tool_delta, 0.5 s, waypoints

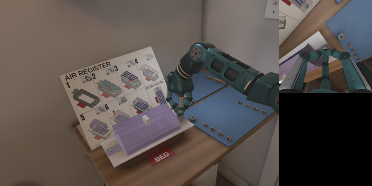R 101 440 610, -4 100 -3, 82 2 -57, 0, tips 0 -9 151, 7 4 151, -6 3 151. Base. Camera 525, -6 49 87, 99 12 0

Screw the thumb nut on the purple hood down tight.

R498502496500500417503t500495501i500500501m499500502 B500500500
